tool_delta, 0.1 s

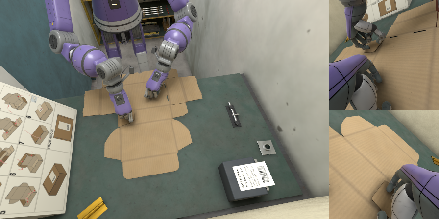R -182 681 409, -6 98 17, 33 18 -93, 27, tips 16 17 106, 16 76 107, 6 44 75, -10 40 66. L -68 694 523, 1 100 1, 59 -1 81, 27, tips 16 -17 106, 16 -75 107, 6 -44 75, -10 -41 66. Base. Camera 1557, -2 85 53, 100 3 0

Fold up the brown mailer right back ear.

R505492486501500499501t500500500i499501501m500500500r500499500 L494506492497500496507t500500500i497486505m499500500r500500500 B500500500
